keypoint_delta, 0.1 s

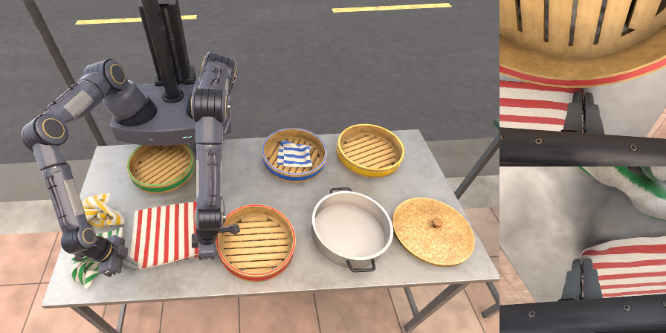R -405 1028 466, 41 91 6, -14 0 99, 2. L -175 1030 503, -18 98 -2, 13 0 -99, 2. Base. Camera 1796, -2 76 65, 100 2 0

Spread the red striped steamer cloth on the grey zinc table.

R500500500503500472495500527 L500500500504500472497500528 B500500500
